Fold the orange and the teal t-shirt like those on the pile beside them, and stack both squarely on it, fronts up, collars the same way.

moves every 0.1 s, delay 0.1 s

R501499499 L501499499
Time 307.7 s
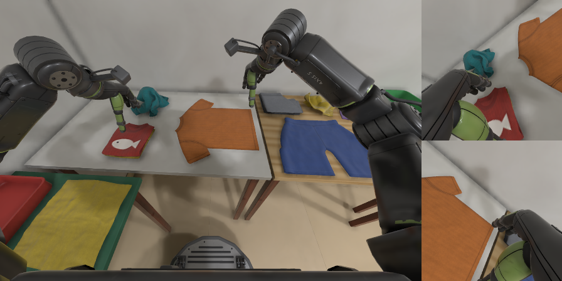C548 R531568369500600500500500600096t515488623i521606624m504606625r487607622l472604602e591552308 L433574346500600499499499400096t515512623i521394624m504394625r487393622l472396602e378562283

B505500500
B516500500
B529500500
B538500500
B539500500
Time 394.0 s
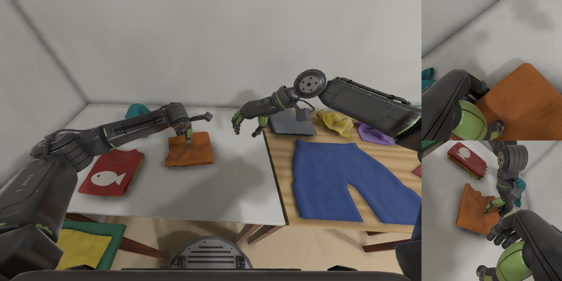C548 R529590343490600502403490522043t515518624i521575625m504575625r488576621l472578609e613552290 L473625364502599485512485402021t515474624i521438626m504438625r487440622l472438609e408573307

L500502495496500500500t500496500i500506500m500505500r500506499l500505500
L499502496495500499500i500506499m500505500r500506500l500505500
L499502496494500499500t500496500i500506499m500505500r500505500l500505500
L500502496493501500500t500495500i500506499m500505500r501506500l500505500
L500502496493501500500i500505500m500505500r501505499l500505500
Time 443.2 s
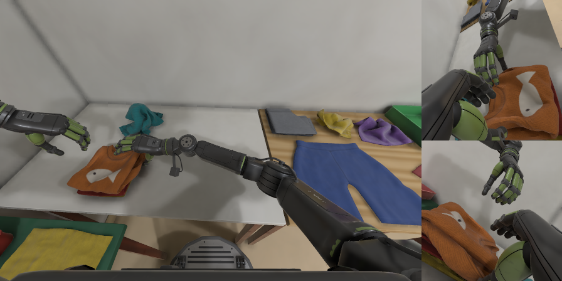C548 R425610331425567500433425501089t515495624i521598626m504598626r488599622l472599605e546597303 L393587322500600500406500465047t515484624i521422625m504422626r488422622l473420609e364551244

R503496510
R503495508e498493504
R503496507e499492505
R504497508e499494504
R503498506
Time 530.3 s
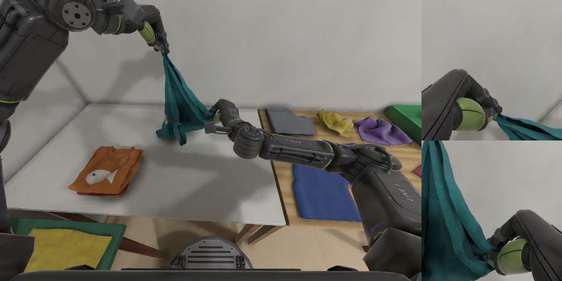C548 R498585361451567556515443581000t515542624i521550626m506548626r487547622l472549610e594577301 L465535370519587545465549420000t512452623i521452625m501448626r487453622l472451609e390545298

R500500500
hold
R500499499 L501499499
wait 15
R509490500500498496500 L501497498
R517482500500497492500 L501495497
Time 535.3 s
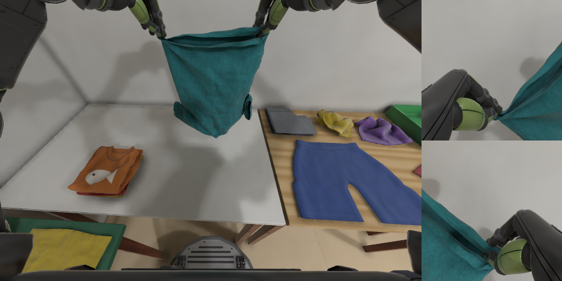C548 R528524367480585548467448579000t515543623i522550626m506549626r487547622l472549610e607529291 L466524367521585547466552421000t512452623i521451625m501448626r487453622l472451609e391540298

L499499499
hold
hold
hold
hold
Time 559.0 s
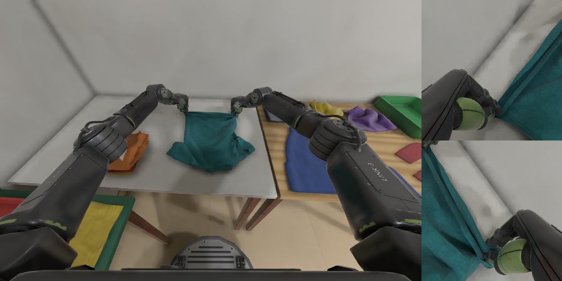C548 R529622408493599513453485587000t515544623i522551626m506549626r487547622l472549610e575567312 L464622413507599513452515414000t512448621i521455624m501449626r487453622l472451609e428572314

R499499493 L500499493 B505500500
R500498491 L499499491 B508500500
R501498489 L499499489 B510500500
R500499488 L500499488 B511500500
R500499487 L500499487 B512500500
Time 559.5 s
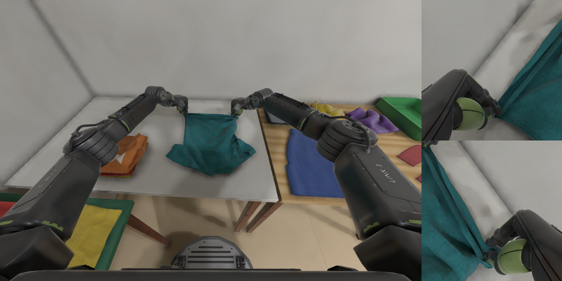C548 R529622404493599513453485587000t515544623i522551626m506549626r487547622l472549610e579567310 L464622409507599513452515414000t512448621i521455624m501449626r487453622l472451609e422573311

R500498485e512495496 L500498485e484500494 B513500500
R500498484 L500499484 B514500500
R500498484 L500499484 B515500500
R499499483 L499500483 B516500500
R499499483 L500499483 B516500500
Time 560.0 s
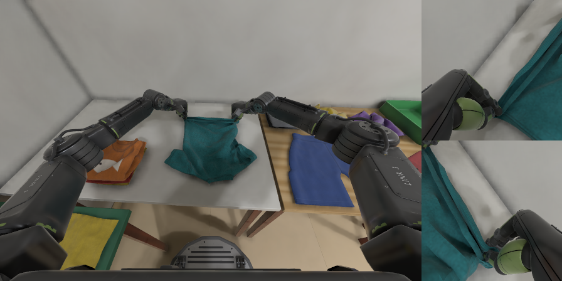C548 R529622396493599513453485587000t515544623i522551626m506549626r487547622l472549610e587565307 L464622401507599514452515414000t512448621i521455624m501449626r487453622l472451609e413575307

R500499484 L500498484 B515500500
R500499484 L500498484 B515500500
R500499484 L500499484 B514500500
R500499486 L500499486 B513500500
R500499487 L499499488 B511500500
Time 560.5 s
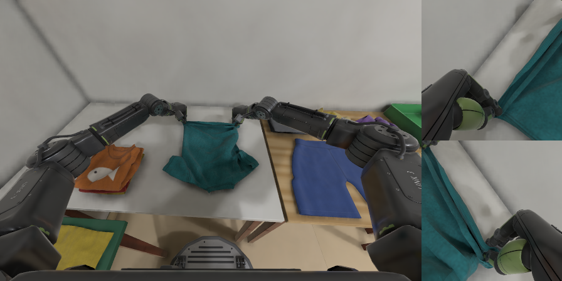C548 R529623388493599513453485587000t515544623i522551626m506549626r487547622l472549610e593565304 L464623393507599514452515413000t512448621i521455624m501449626r487453622l472451609e405576303

R500498489 L500498489 B510500500
R500499491 L500499490 B508500500
R499499493 L500499493 B507500500
R500499494 L500499495 B505500500
hold
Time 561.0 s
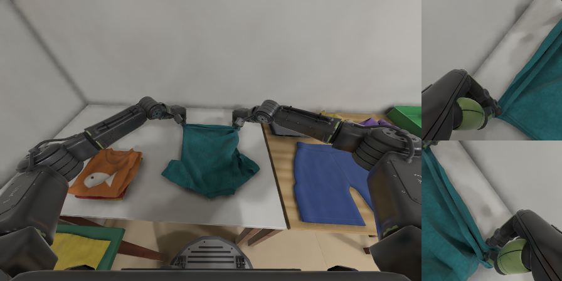C548 R528622384493599513453485587000t515544623i522551626m506549626r487547622l472549610e597565302 L464622388507599514452515414000t512448621i521455624m501449626r487453622l472451609e401577301

L500499498
hold
hold
hold
hold
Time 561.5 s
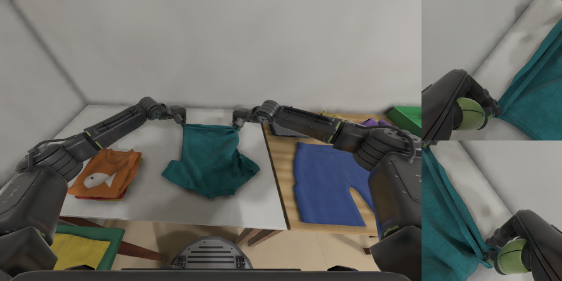C548 R529622383493599513453485587000t515544623i522551626m506549626r487547622l472549610e597565302 L464622388507599514452515414000t512448621i521455624m501449626r487453622l472451609e401577301

hold
hold
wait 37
R500500501497500498500 L500500500497500502500
R500501504494500497500 L500501501494500503500
R500501506492500496500 L501501503492500504500
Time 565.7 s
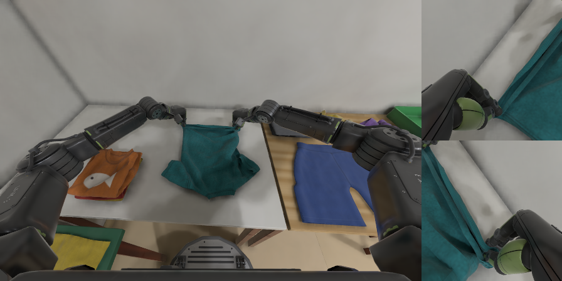C548 R529623384494599511453487587000t515544623i522551626m506549627r487547622l472549610e596565303 L463623388506599512452513413000t512448621i521455624m501449626r487453622l472451609e402576302

R500501506491500495500 L501501503491500505500
R501501505492500495500 L501501502492500504500
R501500503494500496500 L500501501494500503500
R500500501497500498500 L500499500496500502500
hold
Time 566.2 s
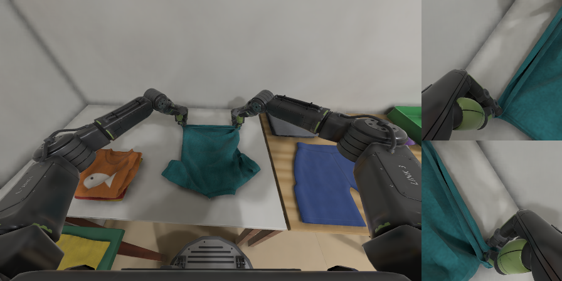C548 R529624386502600497453504588000t515544623i522551626m506549627r487547622l472549610e588563308 L464624389499600497452497413000t512448621i521455624m501449626r487453622l472451609e409573307

hold
hold
hold
L499499500
hold
R500499500 L500499500
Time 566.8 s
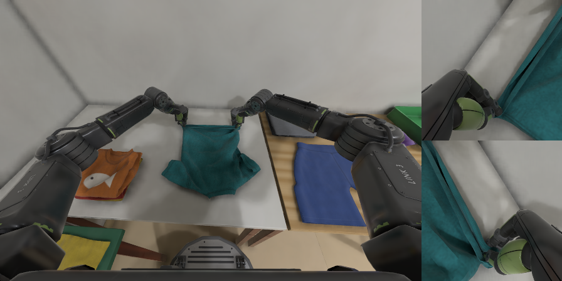C548 R529624386502600496453505588000t515544623i522551626m506549627r487547622l472549610e587563308 L463624390498600495452495413000t512448621i521455624m501449626r487453622l472451609e410573308

hold
hold
hold
R500499501t505531483i496479490 L501499502i498517491
R500499503t503522489i498489496m499493495r500504500l499504500 L502499505t506484491i499509495m503506496r500496500l499495501
R500499504t501500498i499502498m498508498r499514501l499510501 L502499506t504506500i500492501m502494499r500490500l498489501
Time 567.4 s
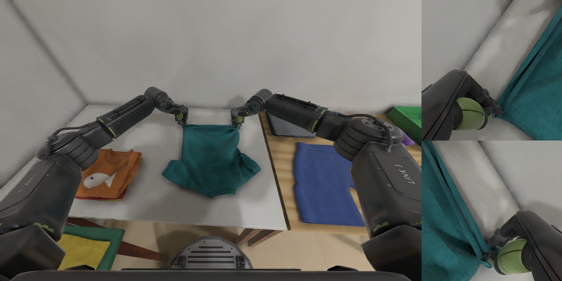C548 R529624387502600496453505588000t515544623i522551626m506549627r487547622l472549610e587563309 L464624390498600495452495413000t512448621i521455624m501449626r487453622l472451609e411573308

R500499504t500484501i499515500m498516499r500520500l500520500 L501499504t504520503i501480502m501487500r500481500l499483501
R500499503t500479502i499517500r500518501 L501499503t502529504i498478502m501482500l501483500
R500498503500500500500t501477502i498517499m500515500r501510499 L501499503t503533504m501484499r501492499l501489499
R500498503t500490501i499508500m500507500l501505499 L501499503t501516501i499491500m501493499r500494500l501494499
R500499503t500498500i499502499r500501499 L502498503t500504500m500499500l500497499
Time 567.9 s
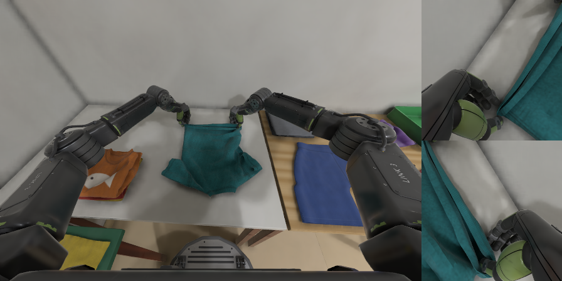C548 R529624390502600496453505588025t515526624i522567626m504565625r487568623l472569610e585563309 L464624393498600495452495413024t516472624i522435625m504432625r488435622l472432610e414573310

R500499503 L501498504t499497500
R500499503 L501499504
R501499504i500499500 L501499503m500501500
R501499504 L501499503
R504498505 L499498507
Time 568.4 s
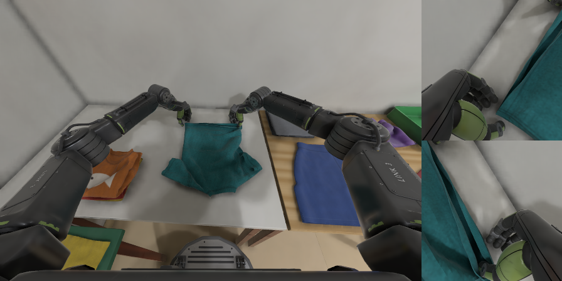C548 R529624392502600496453505588030t515524624i521569625m504569625r487569622l472571609e582564310 L465624396498600495452495413029t515475624i521432625m504431625r487431622l472429609e417572311

R507498507 L498497509
R508498510 L498495510
R507496511 L498493509
R506489509 L499488506
R505483507 L498483504
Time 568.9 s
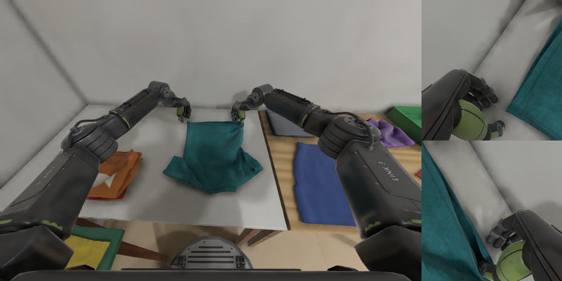C548 R532624397502600495453505588030t515524624i521569625m504569625r487569622l472571609e579564311 L464623401498600495452495413029t515475624i521432625m504431625r487431622l472429609e423570313

R503481504 L498481501
R502482500 L499482499
R501481498 L499483498
R501481498e501489501 L499483498
R501484498e500491501 L499486497
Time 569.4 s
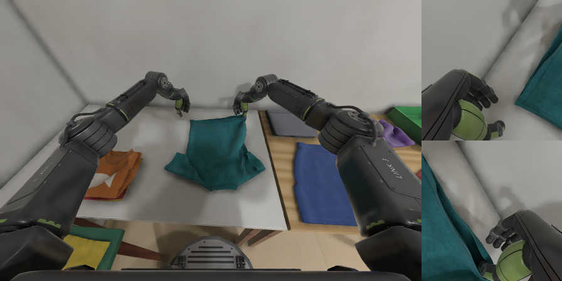C548 R534615399502600496453505588030t515524624i521569625m504569625r487569622l472571609e578560312 L464614402498600495452495413029t515475624i521432625m504431625r487431622l472429609e423566314

R500486498e499493501 L499488497
R500491498 L499492498
R500496498
hold
hold
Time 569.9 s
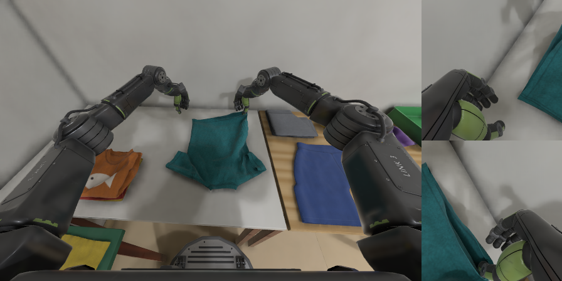C548 R534610399502600496453505588030t515524624i521569625m504569625r487569622l472571609e579557312 L463609402498600495452495413029t515475624i521432625m504431625r487431622l472429609e422564314

hold
hold
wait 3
R501503500
R502508502
R503511503
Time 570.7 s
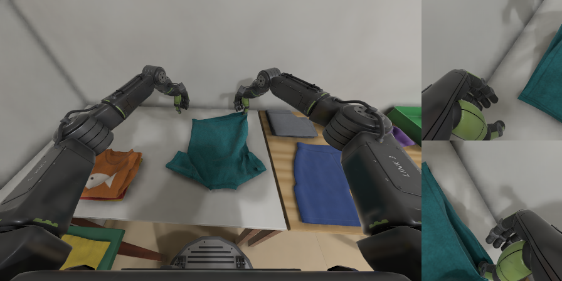C548 R535611400502600496453505588030t515524624i521569625m504569625r487569622l472571609e579557312 L463610402498600495452495413029t515475624i521432625m504431625r487431622l472429609e422564314

R504513504
R504514504
R504514504
R505514503
R504513503
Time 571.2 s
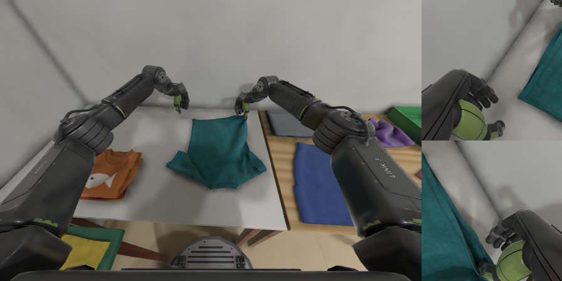C548 R537619402502600496453505588030t515524624i521569625m504569625r487569622l472571609e575562313 L463610402498600495452495413029t515475624i521432625m504431625r487431622l472429609e422564314

R504511503
R503509502
R502504500
hold
hold
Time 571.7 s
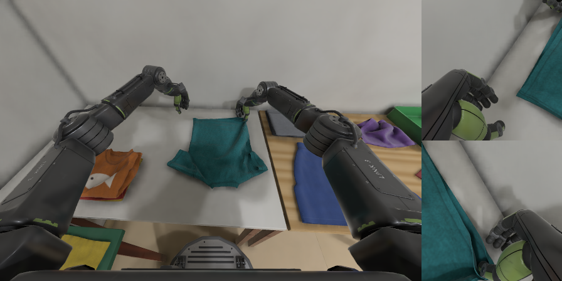C548 R539624404502600496453505588030t515524624i521569625m504569625r487569622l472571609e571565313 L463610402498600495452495413029t515475624i521432625m504431625r487431622l472429609e422564314

R500499498
hold
R498498498t500492500i500509500m500508500r500509500l500509500
R495498499
R493497499i500507500
R492497499
R492497499
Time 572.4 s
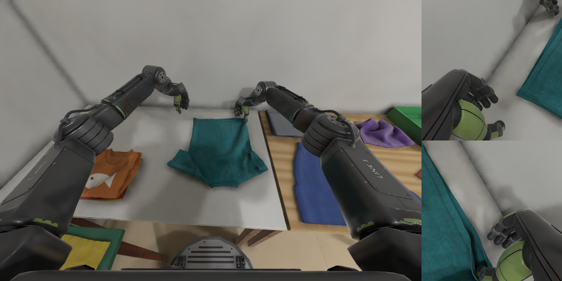C548 R537624405502600496453505588045t515517624i521577625m504577625r487577622l472579609e570565314 L463610402498600495452495413029t515475624i521432625m504431625r487431622l472429609e422564314

R493497499
R494497499
R494498497
R493496497
R493492499
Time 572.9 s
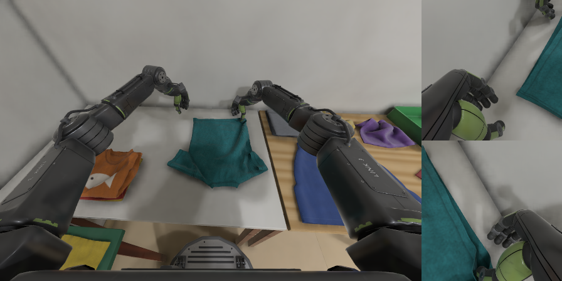C548 R533623405502600496453505588046t515516624i521577625m504577625r487578622l472580609e568565314 L463610402498600495452495413029t515475624i521432625m504431625r487431622l472429609e422564314

R492488499
R492486499
R493485499
R494483498501500501500
R494482497502500501500
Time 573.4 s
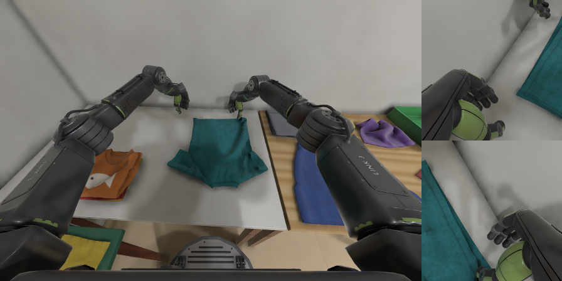C548 R529618405502600496453505588046t515516624i521577625m504577625r487578622l472580609e566562315 L463610402498600495452495413029t515475624i521432625m504431625r487431622l472429609e422564314

R496482497503500501500e507489501
R498483497502500501500e506492499
R499484497501500501500e504494499
R499489497501500501500 Le502497501
hold
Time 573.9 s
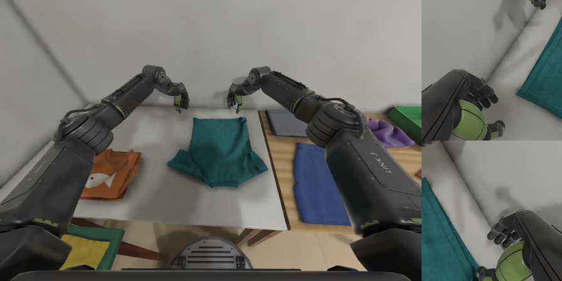C548 R527608405501600499453501588046t515516624i521577625m504577625r487578622l472580609e570557315 L463609402498600495452495413029t515475624i521432625m504431625r487431622l472429609e422564314

hold
hold
hold
R501497489500499500500t500506500i500496500m500495500r500495500l500494500 L501496489500502500500t500502500i500498500m500498500r500498500l501498500
R501495479500498500500 L502493479501503500500
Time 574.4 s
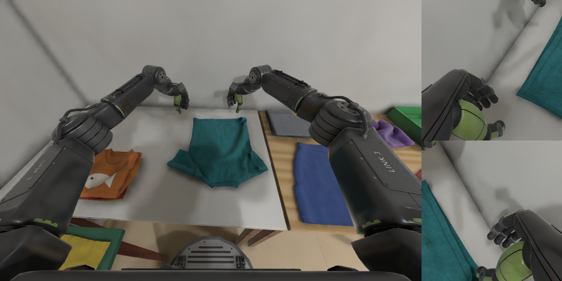C548 R527608404500600500453500588046t515516624i521577625m504577625r487578622l472580609e571556315 L463610402498600495452495413029t515475624i521432625m504431625r487431622l472429609e422563314

R502493472500497500500i500496500m500495500r500495500 L502492474501503500500r500498500
R501493469499496500500t500501500i501500500m500499500r500497500 L502492471500503500500l500499500
R502495468499496500500t500506499i500497500m500499500 L503493469500504500500
R502496467499496499500t500501500i500498500m500499500 L503494467500504499500
R502496464499496499500t500505499m500498500 L503495465500504499500
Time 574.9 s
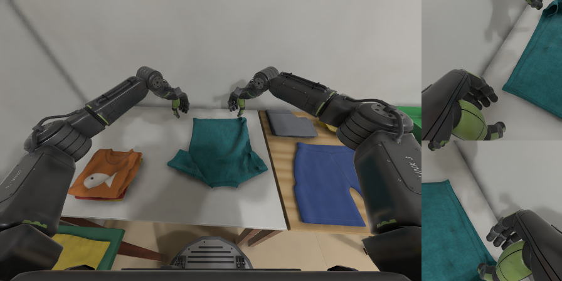C548 R527606390500600500448501585035t515522624i521573625m504572625r487572622l472574609e586554309 L464606389497600497446496416033t515477624i521430625m504429625r487429622l473427609e408565309

R502497462499496500500t500498500i500501500m500500501 L503495464500505500500
R503498461499495500500i500500501m500499500 L504497463500505500500e480500487
R503499460498495500500m500501500 L504498462500505499500e481499487
R502500460499495500500i500499500m500500499 L504499462500505499500
R502501461500495500500e520497484 L504501462499505500500
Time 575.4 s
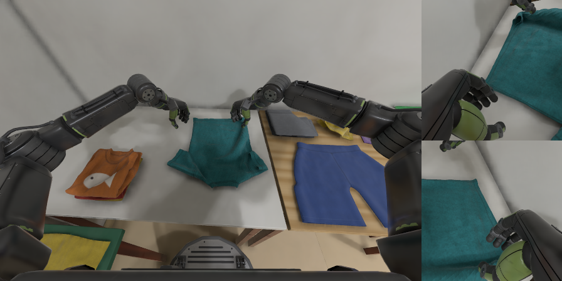C548 R529605370501600498441502581033t515523624i521572626m504571625r487572622l472574609e600553301 L466604369498600498439497421033t515477624i521430625m504429625r487429622l473427609e396566301

R502503461499495500500 L504503463499505500500
R502503462499496500500 L504504464499504500500
R502505464499496500500 L504504466500504500500
R503506466500496500500 L504506467500504500500
R502506468500496500500 L504507469499504500500
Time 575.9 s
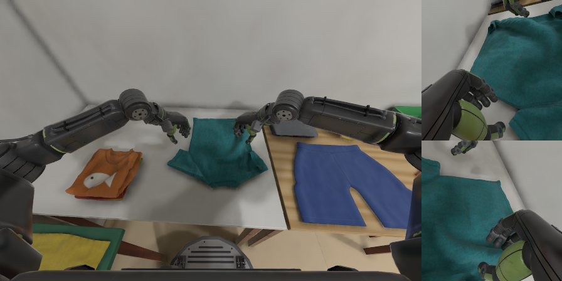C548 R530606349502600498434502575033t515523624i521571625m504571625r487572622l472574609e611553292 L468606349498600498433497426033t515477624i521430625m504429625r487429622l473427609e388568294

R502506471499496500500 L504507472499504500500
R502507474499496500500 L503506475500503500500
R501506478 L503505479500502500500
R500503486500499500500 L502503487
hold
